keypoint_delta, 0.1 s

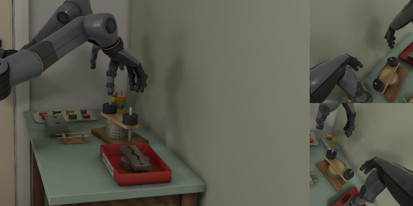R -81 338 1536, -1 100 0, 71 0 70, 79, tips 16 -1 124, 28 94 125, 6 95 125, -17 95 121. L -143 303 1721, 0 100 0, -98 0 -17, 80, tips 16 1 124, 28 -94 125, 6 -95 125, -17 -95 121. Camera 1344, 1 24 97, 100 -5 0

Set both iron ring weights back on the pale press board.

done
